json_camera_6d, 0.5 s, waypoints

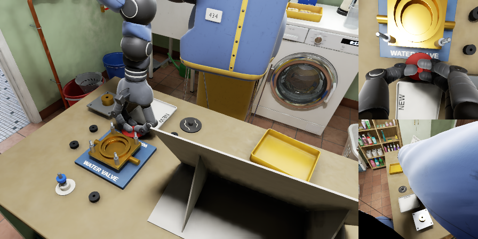R -141 33 760, -12 84 53, -88 -34 33, 1, tips 0 -13 158, 15 8 160, -15 13 160. Camera 552, 3 -75 -66
{"arm": {"position": [-0.141, 0.033, 0.760], "rotation": [-0.460, 0.426, -0.779, -0.880, -0.339, 0.334], "gripper": 0.001, "thumb": [0.000, -0.013, 0.158], "index": [0.015, 0.008, 0.160], "middle": [-0.015, 0.013, 0.160]}}

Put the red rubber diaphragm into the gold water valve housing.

{"arm": {"position": [-0.139, -0.020, 0.699], "rotation": [-0.473, 0.554, -0.685, -0.880, -0.335, 0.337], "gripper": 0.000, "thumb": [0.000, -0.010, 0.156], "index": [0.015, 0.005, 0.159], "middle": [-0.015, 0.009, 0.159]}}
